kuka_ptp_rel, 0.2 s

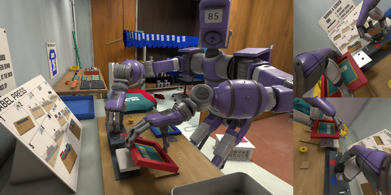R joints 114 13 -77 60 76 -58 2, 679 35 92, 0 0 -100, 72 70 0, 28, tips 16 22 124, 23 65 124, 6 64 124, -10 40 63. L joints 111 57 -84 100 38 -40 47, 669 223 104, 39 0 -92, -88 28 -38, 96, tips 16 20 119, 21 -110 121, 4 -109 125, -12 -109 120. Torso joints 324. Base. Camera 916 589 390, -53 -80 -29, -84 54 3

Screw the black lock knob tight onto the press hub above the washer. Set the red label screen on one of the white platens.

R: PTP_REL {A1 1.00, A2 0.10, A3 -3.07, A4 5.13, A5 -11.16, A6 -2.56, A7 23.68}
R: GRIP(11.3)
R: SET_thumb({thumb_x 0.5, thumb_y 7.3, thumb_z -2.3})
R: SET_index({index_x -0.3, index_y -8.2, index_z -0.8})
R: SET_middle({middle_x -0.8, middle_y -8.1, middle_z -0.9})
R: SET_ring({ring_x 0.0, ring_y 0.1, ring_z -1.7})
L: PTP_REL {A1 -0.01, A2 -0.01, A3 -0.01, A4 -0.06, A5 0.03, A6 0.04, A7 -0.03}
